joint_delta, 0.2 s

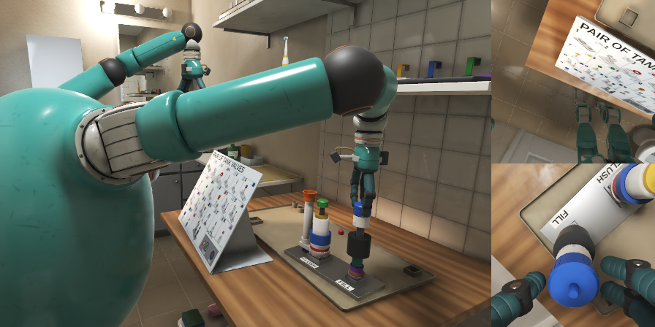R joints 102 83 -98 84 108 -81 -14, 487 -432 216, 0 -1 -100, 84 54 -1, 45, tips 0 -31 146, 12 30 147, -12 30 147. L joints 116 55 -67 71 -72 115 -44, 492 193 442, 0 0 -100, 0 -100 0, 126, tips 0 75 145, 12 -74 147, -12 -74 147. Torso joints 483. Base. Camera -232 -680 463, 74 64 -21, 65 -76 1

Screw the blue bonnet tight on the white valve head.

R475497536492491484213501t500500500i500500500m500500500
